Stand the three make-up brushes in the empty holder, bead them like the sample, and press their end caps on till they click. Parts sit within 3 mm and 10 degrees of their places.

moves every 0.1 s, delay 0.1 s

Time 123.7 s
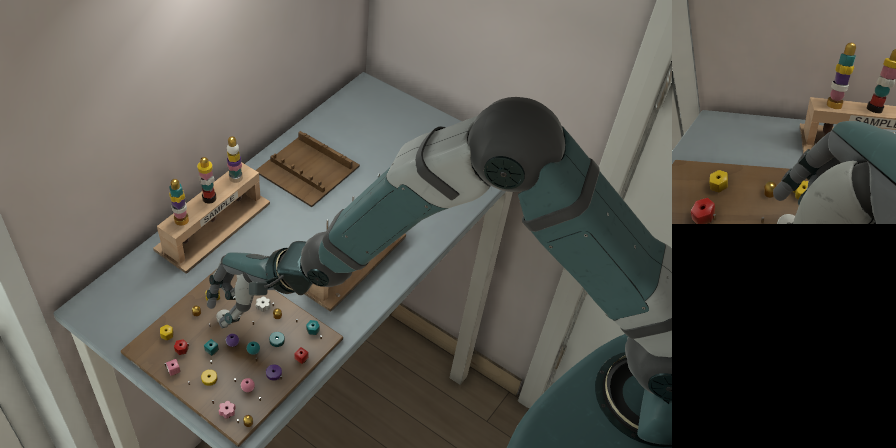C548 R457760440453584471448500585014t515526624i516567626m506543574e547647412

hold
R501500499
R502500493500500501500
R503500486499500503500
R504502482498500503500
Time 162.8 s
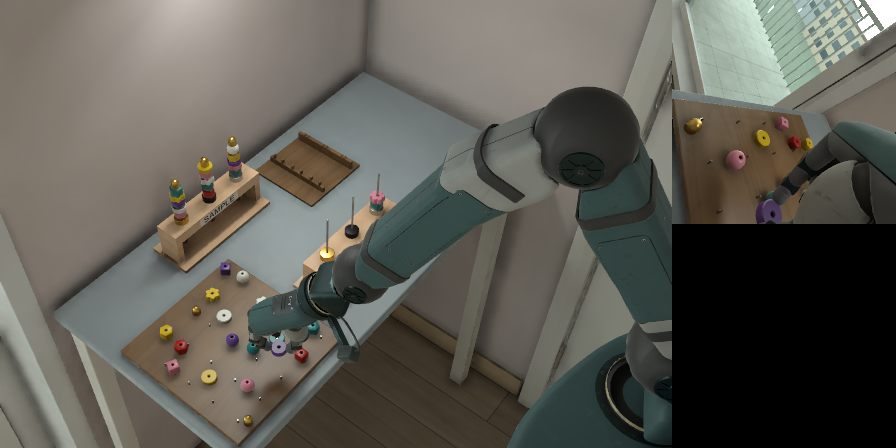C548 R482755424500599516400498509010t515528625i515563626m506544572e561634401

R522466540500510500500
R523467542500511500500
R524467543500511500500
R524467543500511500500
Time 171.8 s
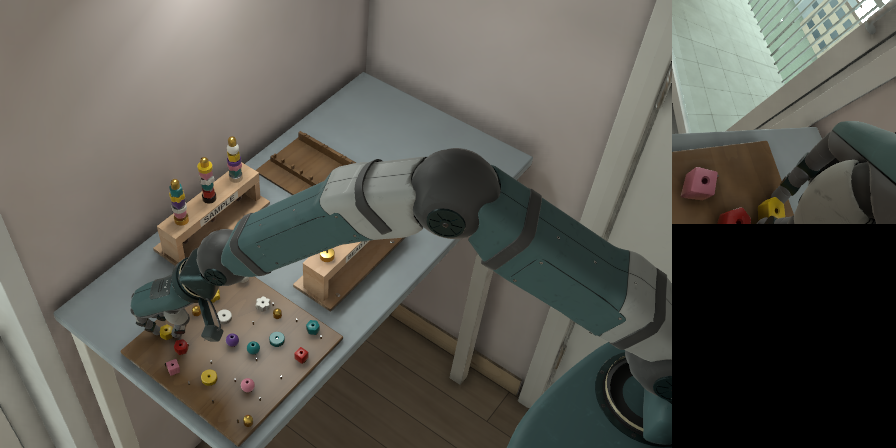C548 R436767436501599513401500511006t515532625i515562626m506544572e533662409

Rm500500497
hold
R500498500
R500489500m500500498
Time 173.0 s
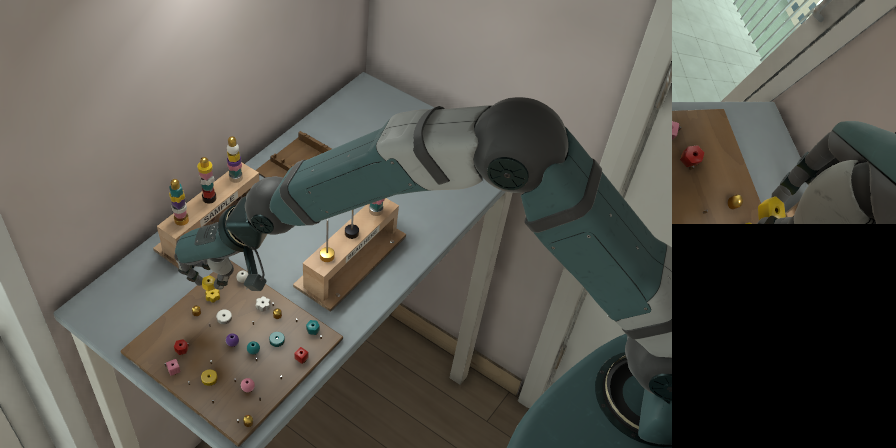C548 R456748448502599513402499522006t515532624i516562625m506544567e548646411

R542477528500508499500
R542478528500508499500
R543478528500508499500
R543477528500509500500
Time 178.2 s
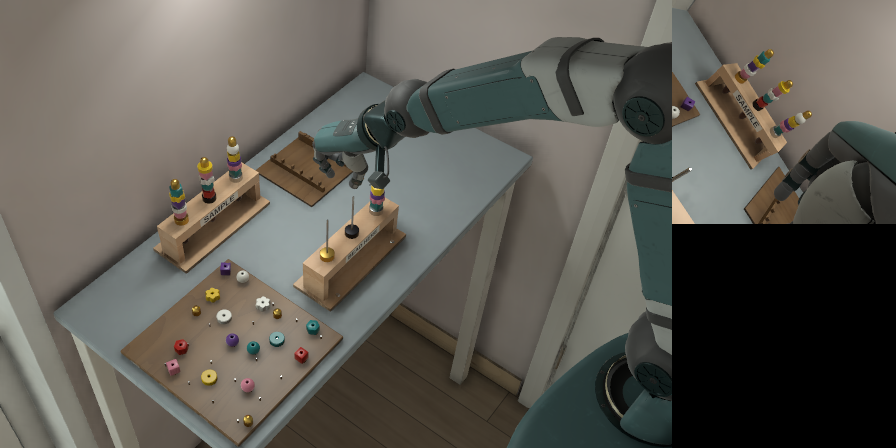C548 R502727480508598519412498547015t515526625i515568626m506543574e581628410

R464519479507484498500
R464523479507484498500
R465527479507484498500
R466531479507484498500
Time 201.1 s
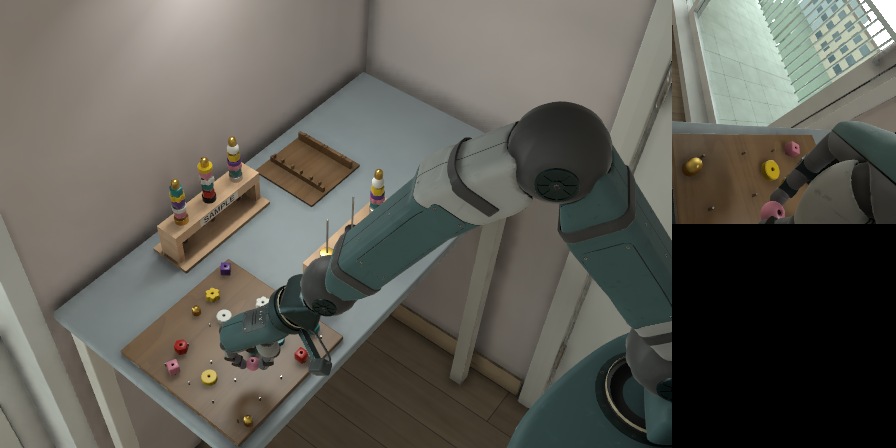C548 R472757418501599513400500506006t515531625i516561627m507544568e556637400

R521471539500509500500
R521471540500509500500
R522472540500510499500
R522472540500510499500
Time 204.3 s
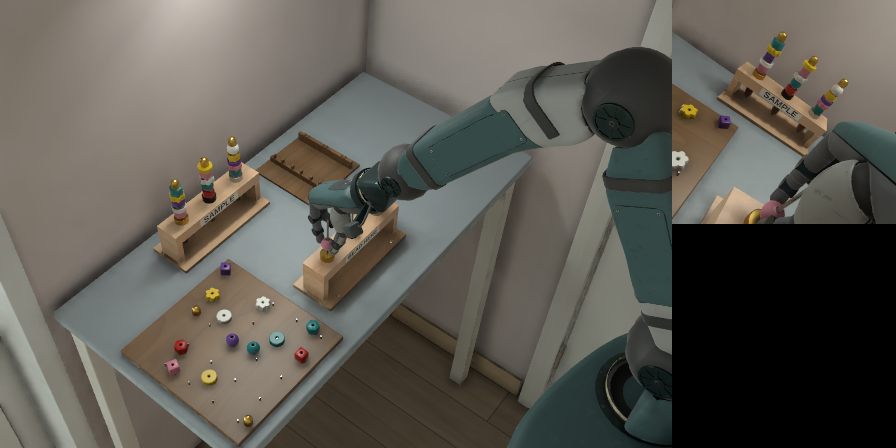C548 R498746464493599492431501572006t515531625i515561627m507544567e573631412

Rt500497500i500503500
Rt500495500i500505500
Rt500492499i499509498m500500502
Rt500497500i500506499m500501503
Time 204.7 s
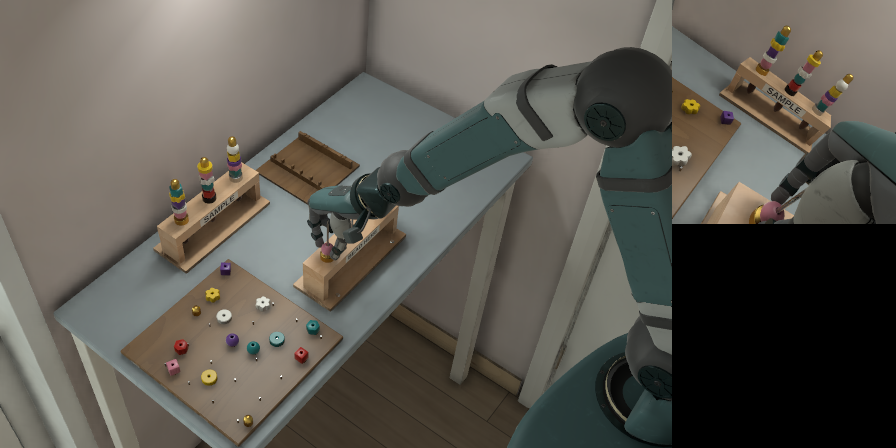C548 R498748464493599492430500572010t515528625i515563627m507544567e572631413

Rt500500499i500502499m500501504
hold
Ri500498500m499500502
Rm499500502
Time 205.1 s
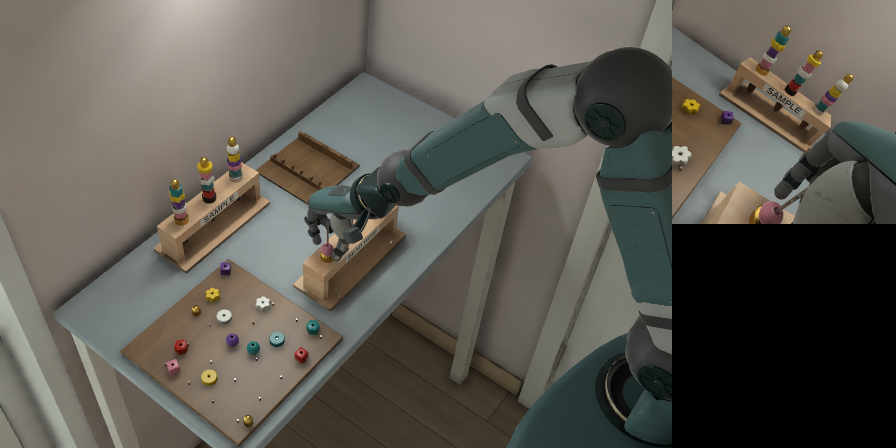C548 R498748464493599492430500572015t515526624i515568625m507544572e572631413

hold
Rm500500502
R500498500t500499500i500501500
R500490500m500499501
R500478500
R500465500
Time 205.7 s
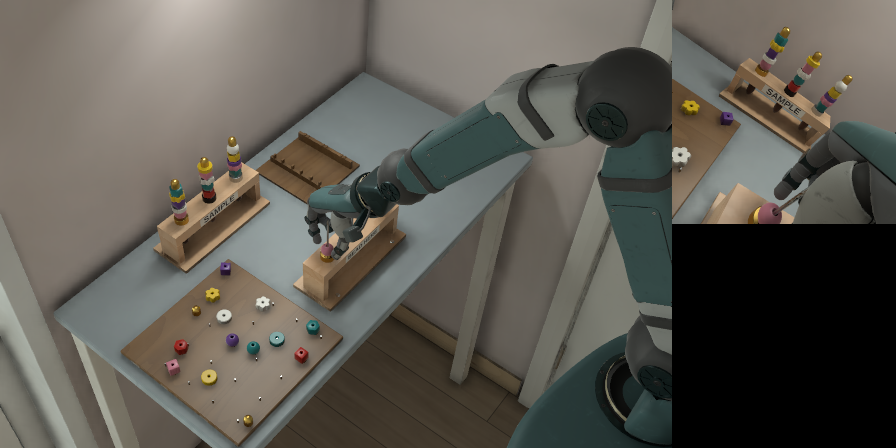C548 R498746464493599492430500572016t515526624i515568626m506544574e573631412

R498458499
R491466497500498501500
R483483493500497500500
R473505488500495500500
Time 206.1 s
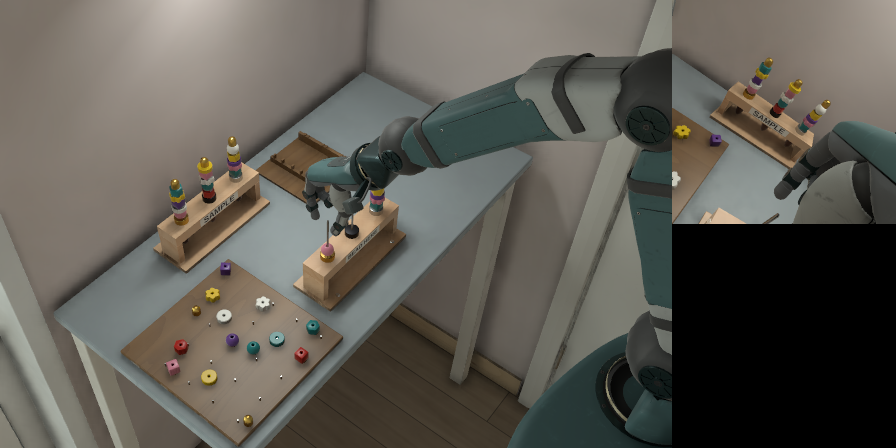C548 R498733463492599493430500572016t515525624i515569626m506543574e580627406

R466522485500493500500
R462531482501492501500
R460534482501493501500
R461534481500493501500
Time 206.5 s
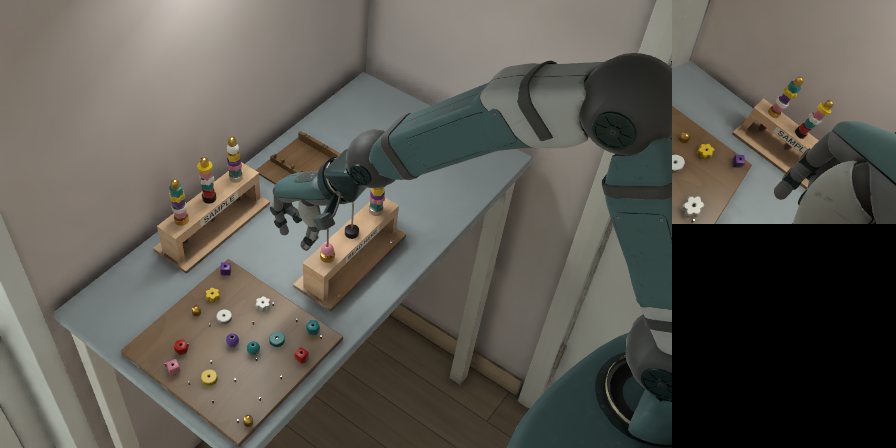C548 R484738458493599492424500564016t515525624i515569626m506543574e570631409

R460535481500493501500
R461534481500493501500
R462533482500494501500
R469527485500495501500
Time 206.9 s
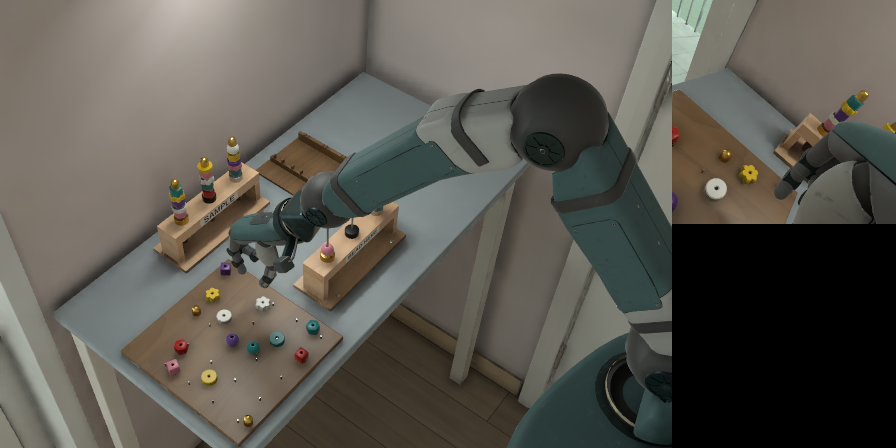C548 R468752450494599492417499556016t515525624i515569626m506543574e555641413

R478519489500497501500
R488510494500498501500
hold
hold
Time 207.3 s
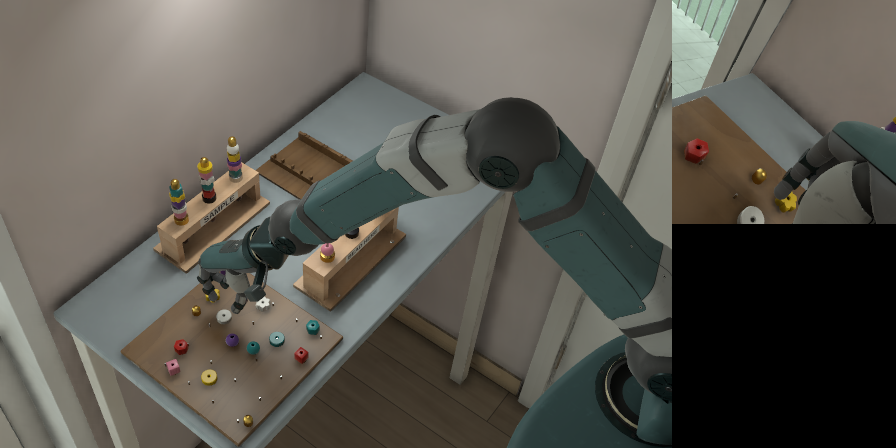C548 R458761446494599491415499552016t515525624i515569626m506543574e546648413

hold
R500506498
R500513497
R499516497
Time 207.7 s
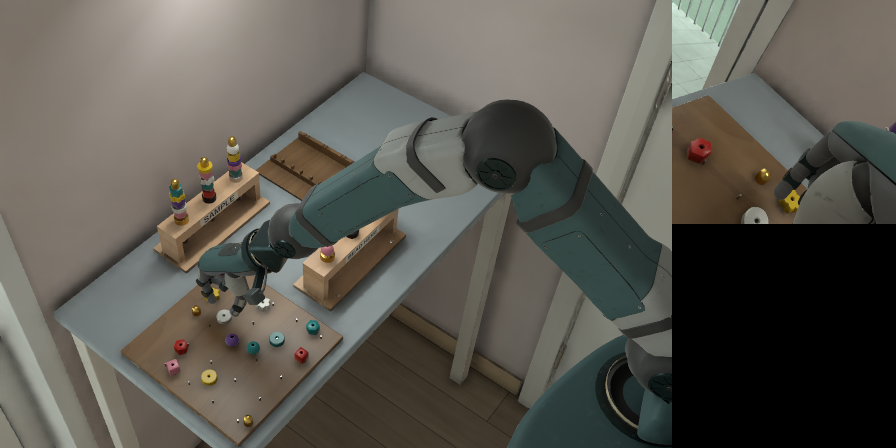C548 R458763445493599491415499552016t515525624i515569626m506543574e546649413

R499514498
R500508499
hold
hold
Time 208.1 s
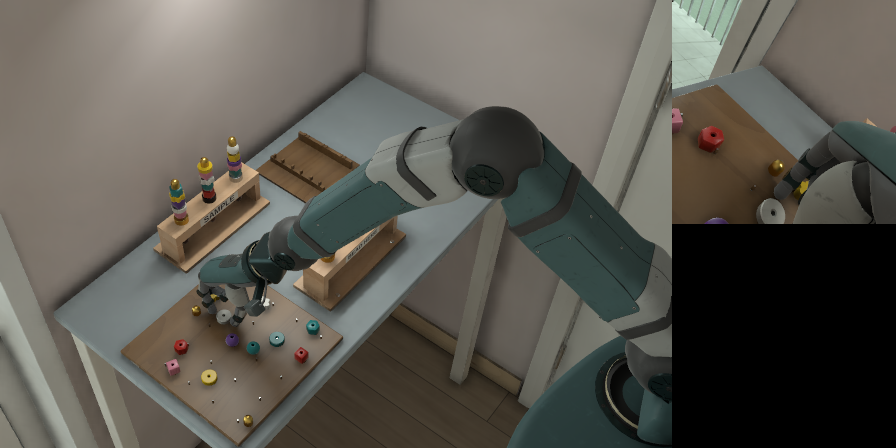C548 R458767444493599491414499552016t515525624i515569626m506543574e543651414

R500500500t500504500i500495500
hold
Ri500494500
Rt500504500i500494500
Rt500501500i500498499
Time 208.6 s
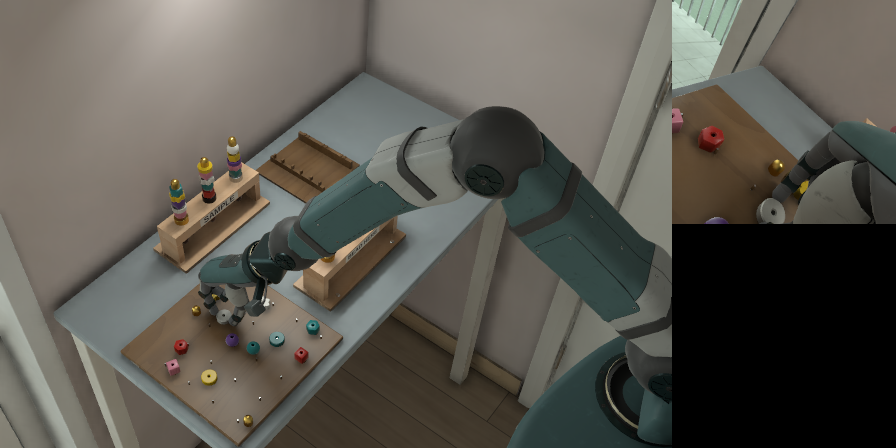C548 R458767444493599491414499552011t515528624i516565626m506543574e543651414

Rm500500499
hold
Rm500500498
hold
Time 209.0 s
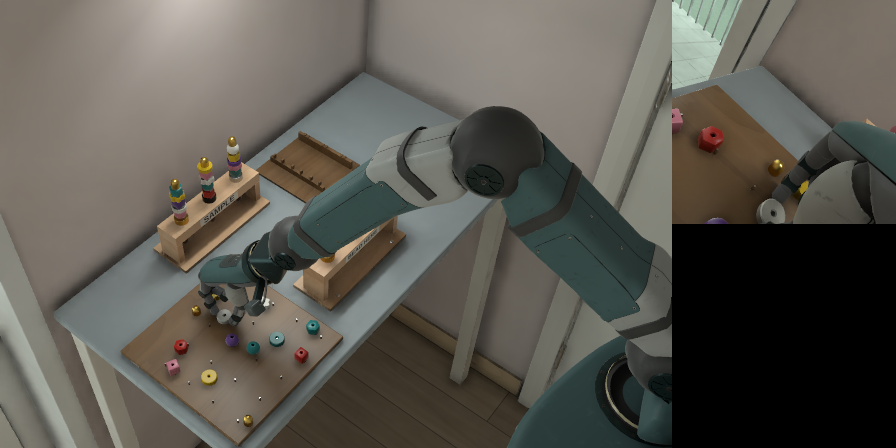C548 R458767444493599491414499552011t515528624i515564625m506543573e543651414

hold
R500498500
R500496500
R500493500
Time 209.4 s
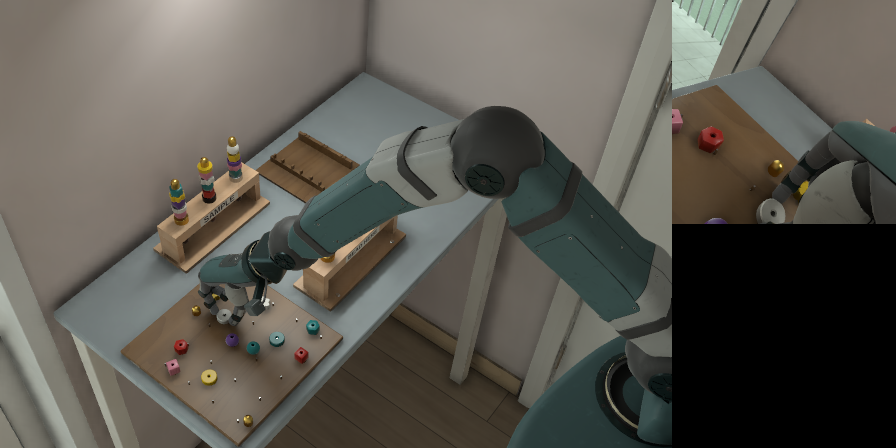C548 R458767444493599491414499552011t515528624i515564625m506543572e544651414

R500492500
hold
R500498500
hold
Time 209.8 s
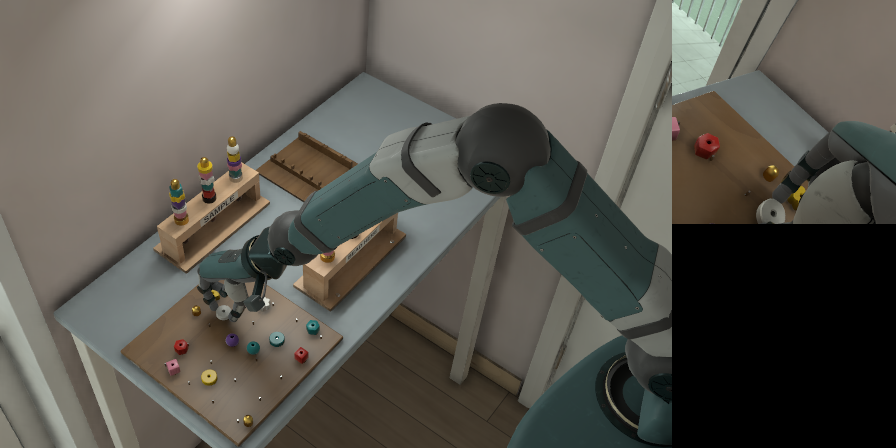C548 R458765444493599491414499552011t515528624i515564625m506543572e545650413

hold
R502490501
R505480502
R516471507500502500500
R526467512500504500500
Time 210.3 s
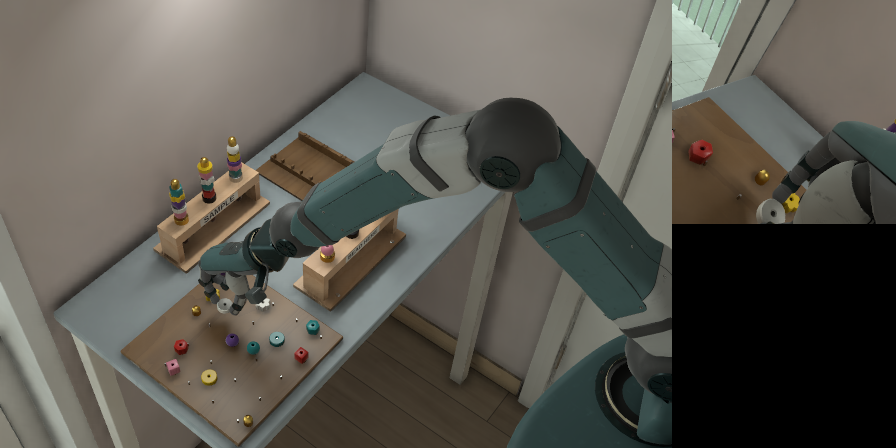C548 R459759445493599492415498552011t515528624i515564625m506543572e547647413

R533465516500505500500
R536466517500506500500
R537467518500506500500
R537467518500507499500
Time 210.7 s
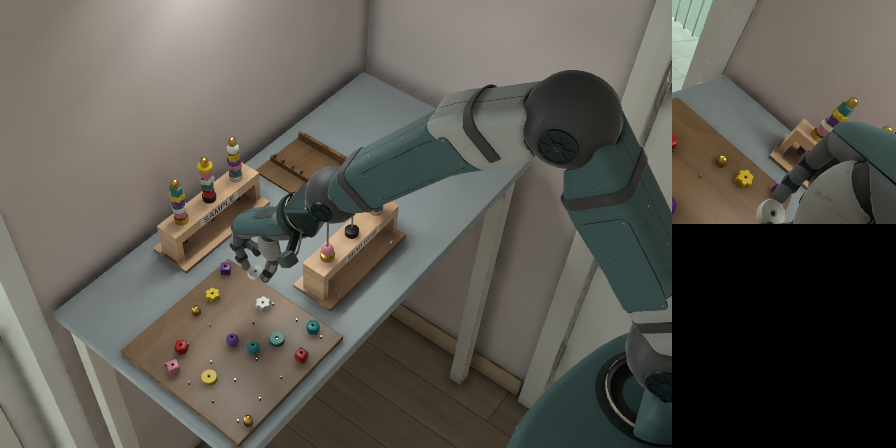C548 R473745451492599492419498559011t515528624i515564625m506543572e560637411

R536467519500507499500
R536467519500507499500
R537468518500507499500
R536470517500507500500
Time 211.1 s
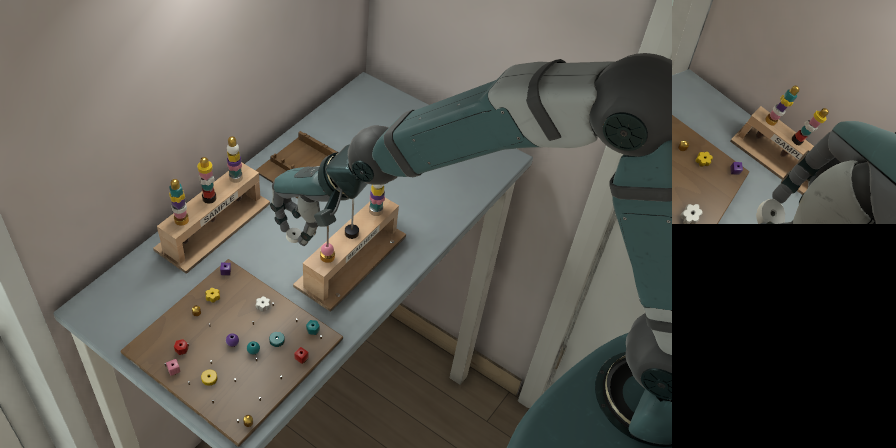C548 R488731459491599493425498566011t515528624i515564625m506543572e574629407

R530476515500506500500
R522483512500505499500
R512491508
hold
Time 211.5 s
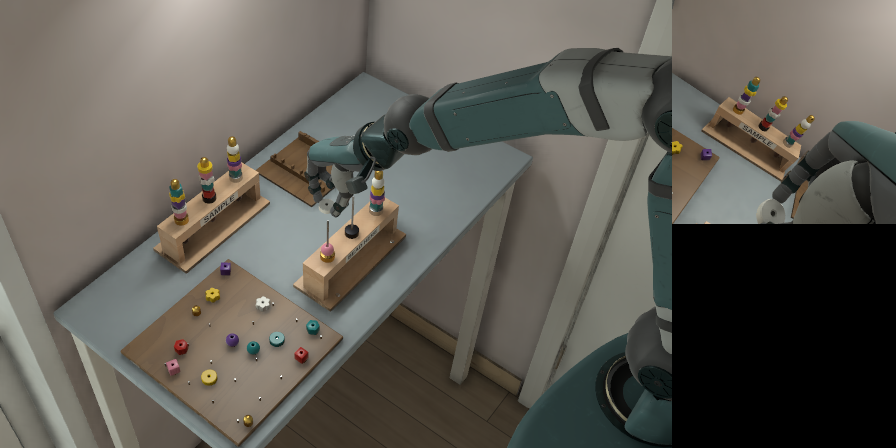C548 R499722464491599494431498572011t515528624i515564625m506543572e585625403

hold
hold
R499511499
R498520497500499500500
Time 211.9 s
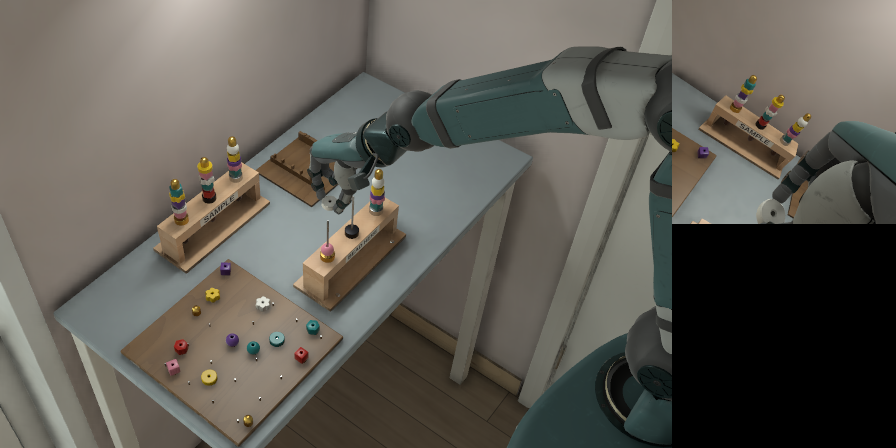C548 R499722464491599494431498572011t515528624i515564625m506543572e586625402

R498519498
R499510499
R500506500
R500508500
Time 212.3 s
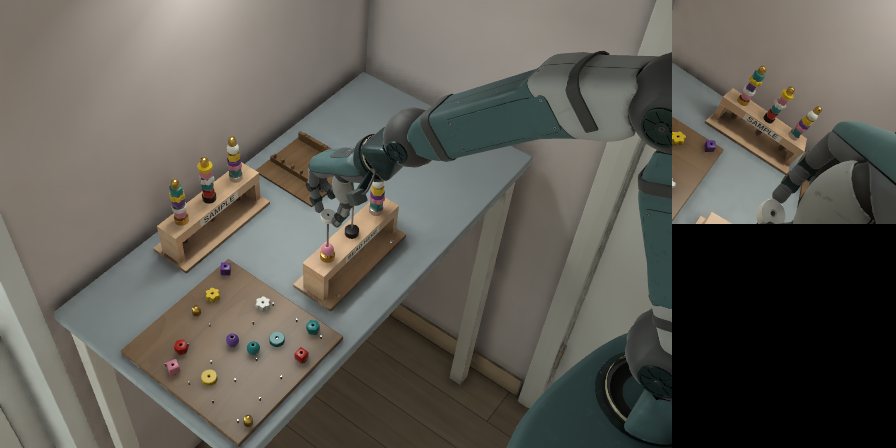C548 R498729464491599494430498572011t515528624i515564625m506543572e583626405

R500511500
R500514500
R500519500
R500525500
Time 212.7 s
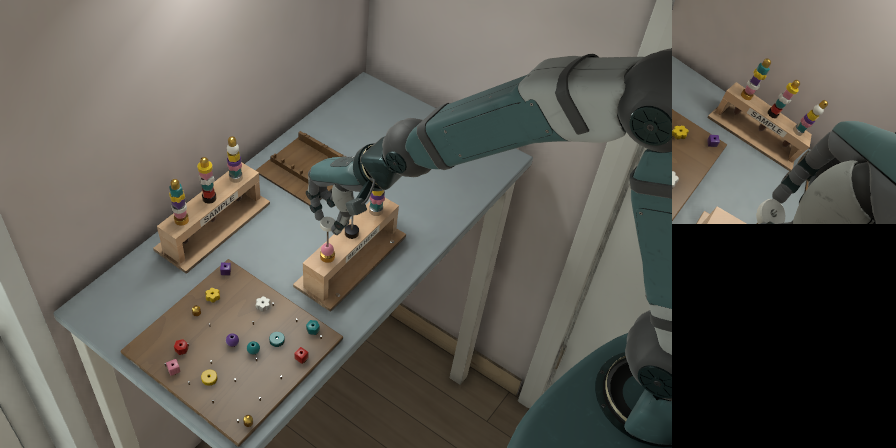C548 R498734464491599494430498572011t515528624i515564625m506543572e580627406

R500526500
R500523500t500501500i500499500
R501513500
Rt500499500i500501500
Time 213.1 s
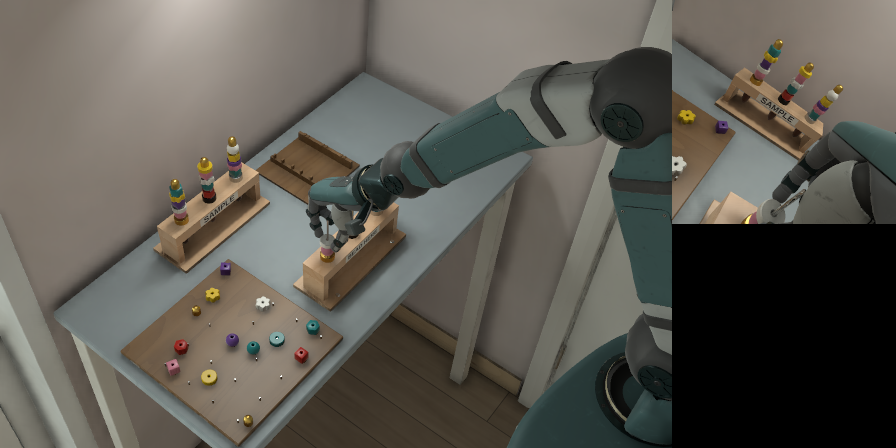C548 R498744463491599494430499572011t515527625i515564625m506543572e575629410

R500500500t500497500i500503500
Ri500503500
hold
Ri500502500m500500501
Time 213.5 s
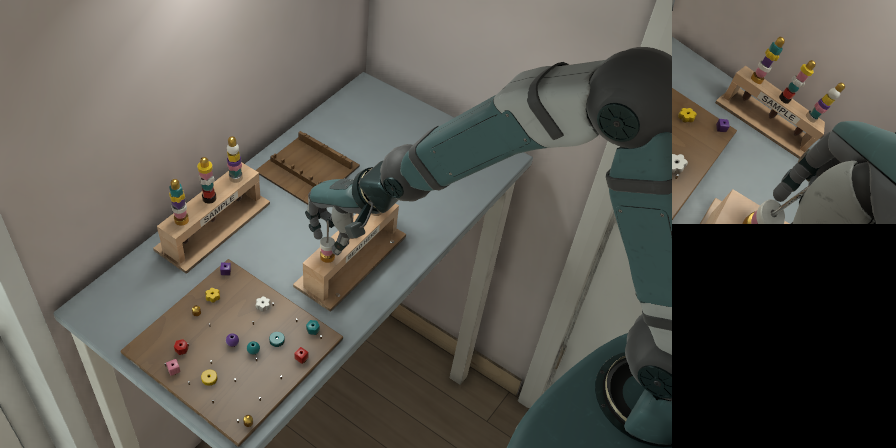C548 R498744464491599494430498572015t515525625i516567625m506543572e575630411

Rm500500502
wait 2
R501490500
R500479500
R498466500
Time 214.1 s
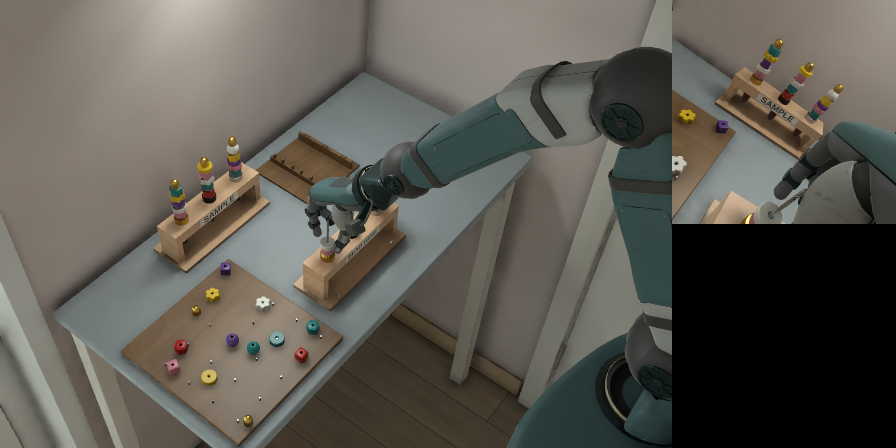C548 R498743463491599494430499572016t515525625i516568625m506543574e575629410

R494462500501498500500t500502500
R485471501503494498500t500503500i499499500m500500499
R476487501504490497500t500501500i499500500m500500501
R466507502505488496500i500499500
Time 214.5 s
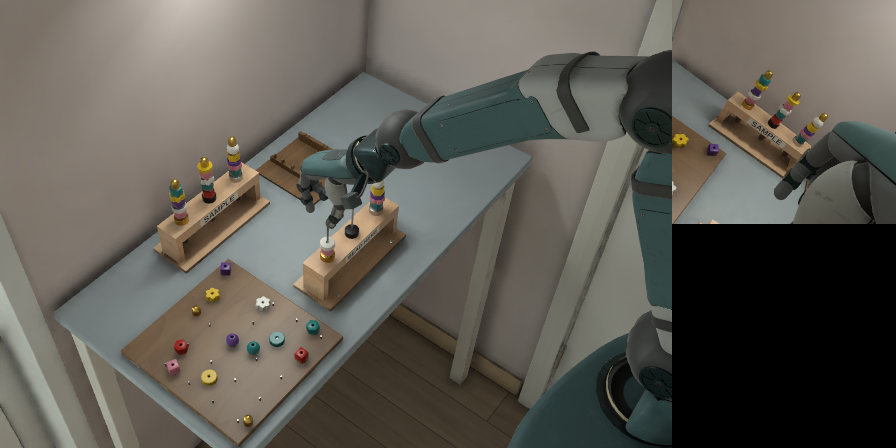C548 R495729464493600496426498568014t515526625i515568625m506543573e580627406

R462523502506486495500m500500501
R460533502506485496500
R461536502507486496500
R461536501507486497500
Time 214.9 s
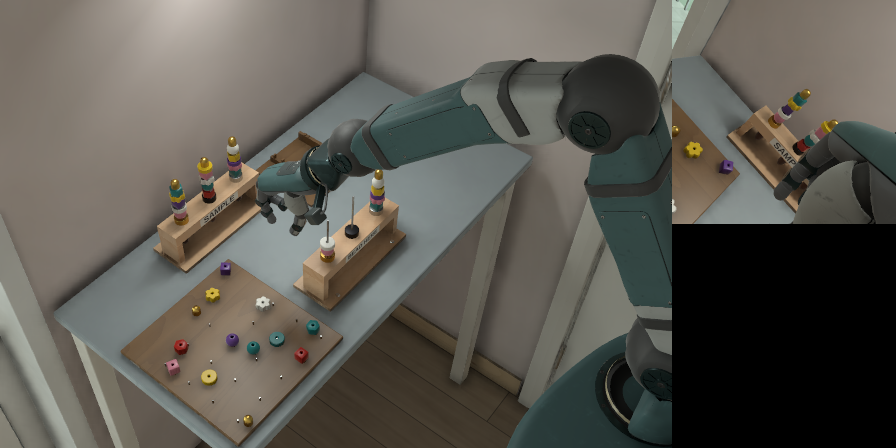C548 R479738465500600503414498551015t515526625i516568625m506543574e568633412

R461536501507486497500
R461536501506487497500
R463535501506487497500
R470529500505489498500
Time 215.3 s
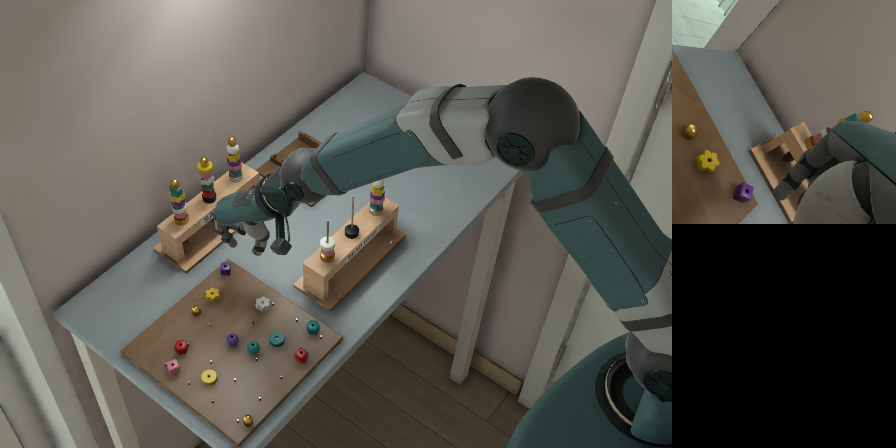C548 R464753466504599513406499534015t515526625i516567625m506543574e552645418

R479521500504492499500
R489510500
hold
hold
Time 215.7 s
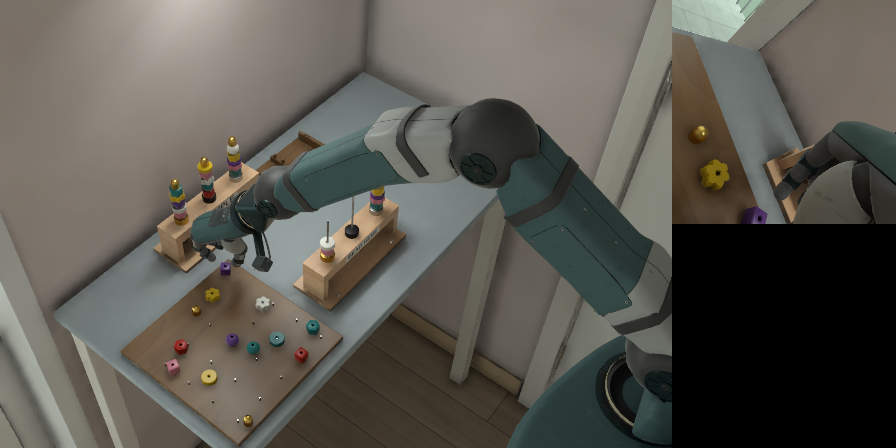C548 R456760467505598518403500525015t515526625i516567625m506543574e544654421

R500500500500500500500
hold
hold
R501506501
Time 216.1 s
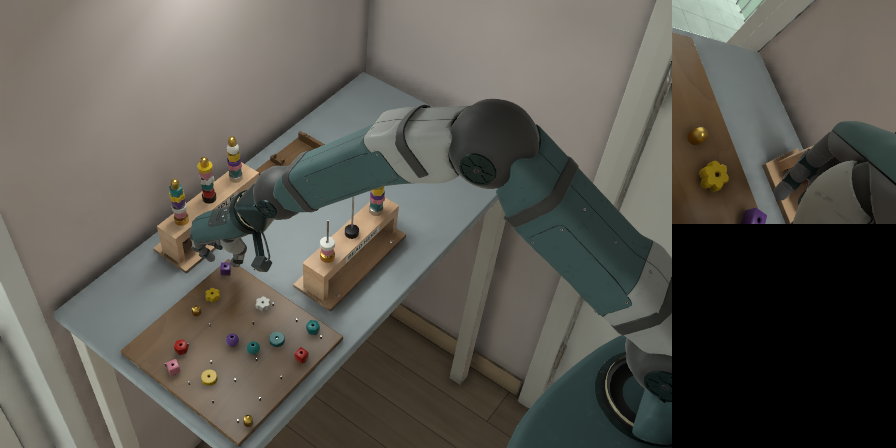C548 R456760467505598518403500525015t515526625i516567625m506543574e544654421

R501513502
R501517503
R501515502
R501508501
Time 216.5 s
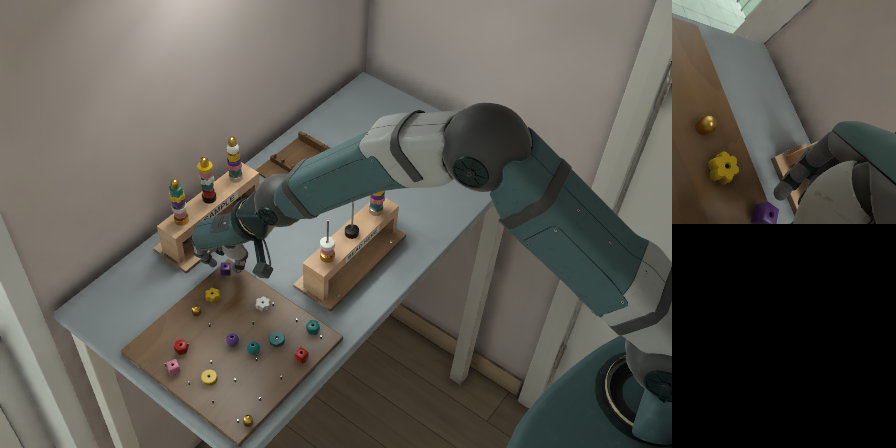C548 R456766468505598518403500525015t515526625i516567625m506543574e542657422

hold
hold
Rt500506500i500495500
hold
Ri500495500
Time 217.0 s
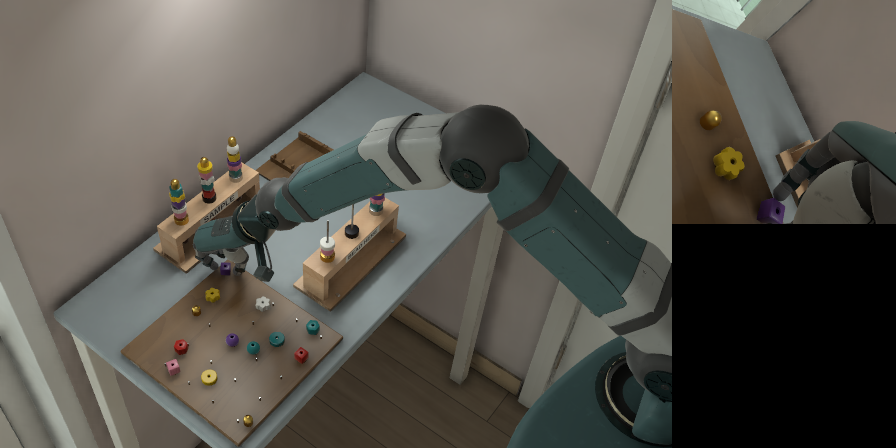C548 R456767468505598518403500525011t515528625i516565626m506543574e542658422

Rt500505500i500495500
Rt500505500i500495500
Rt500505500i500495500
Rt500503499i500496499m500500499
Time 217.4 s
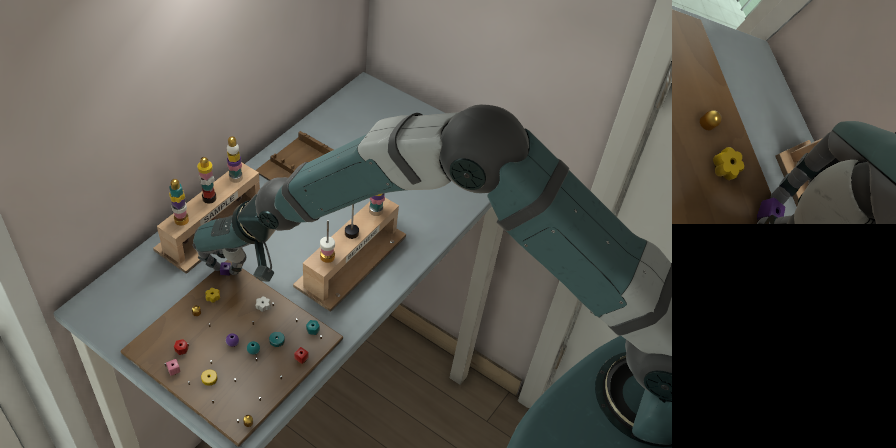C548 R456767468505598518403500525005t515532625i516561626m506543574e542658422

Rt501504498i501495498m500500497
Rt500504498
Rm500500497
Rm500500497
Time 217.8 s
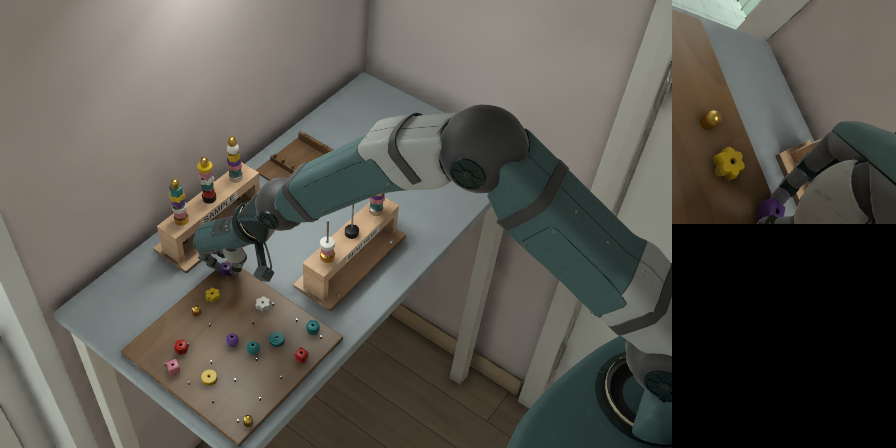C548 R456767468505598518403500525004t515533624i516560625m506543572e542658422

hold
Rm500500497
R500498501
R501491500
R504481500
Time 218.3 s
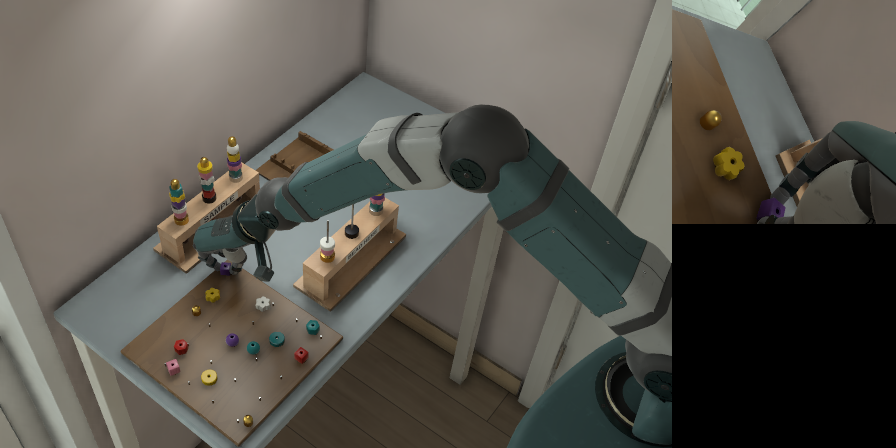C548 R456767468505598518403500525004t515533624i516560625m506544568e542658422

R513471498500501500500
R523464497500502500500
R531463495500502500500
R535464495500502500500
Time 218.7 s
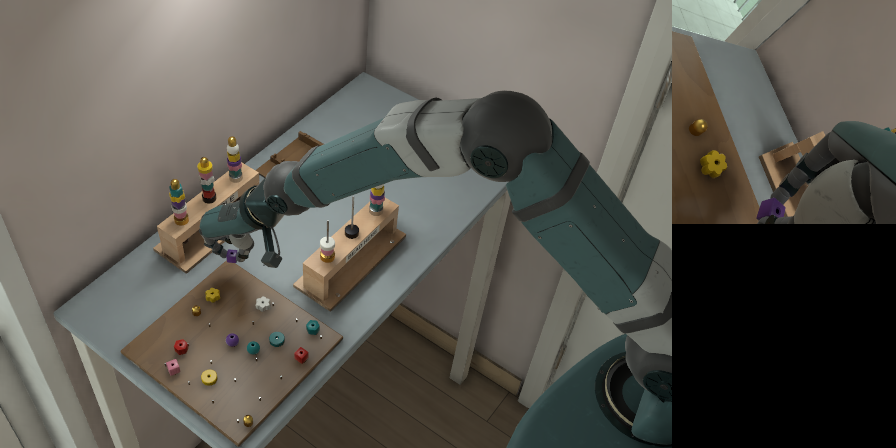C548 R461756467505598518404500526004t515533624i516560625m506544568e548649419

R537465495500503500500
R537465494499503499500
R537465494499503499500
R537465495500503499500
